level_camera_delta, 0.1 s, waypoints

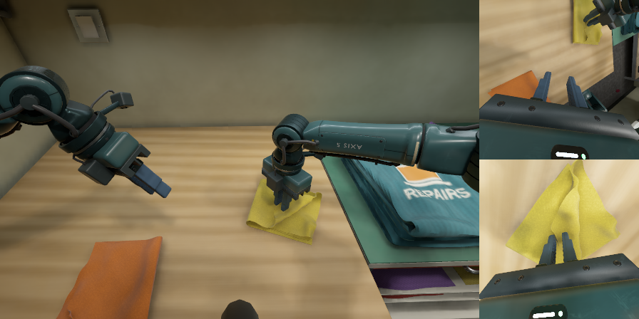R 106 466 385, 2 100 -2, 60 -3 -80, 14. L -148 305 286, 47 88 8, 77 -37 -52, 32. Base. Head 0 40. Camera 1282, 0 64 77, 100 0 0

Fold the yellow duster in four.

R498501502500499500496 L501500501500500501500 B500501500 E500500
